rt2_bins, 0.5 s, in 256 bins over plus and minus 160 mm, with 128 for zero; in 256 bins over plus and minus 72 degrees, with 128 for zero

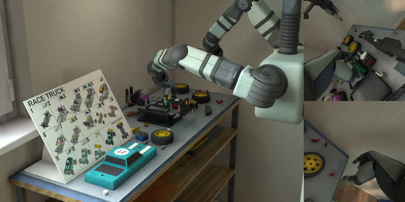R 437 -347 149, -2 0 -100, -20 -98 1, 31, tips 13 9 104, 12 69 105, 5 36 62, -9 34 55. L 554 -67 87, 4 0 -100, 8 100 0, 31, tips 13 -17 104, 20 -61 105, 5 -60 105, -9 -36 47. Base. Camera -308 1563 772, 47 -81 -35, -87 -50 -1

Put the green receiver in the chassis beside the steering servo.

0 128 128 128 128 128 128 158 128 128 128 128 128 128 128 128 128 128 128 128 128 129 127 128 128 128 147 127 147 132 129 117 130 128 118 132 128 128 128 128 128 128
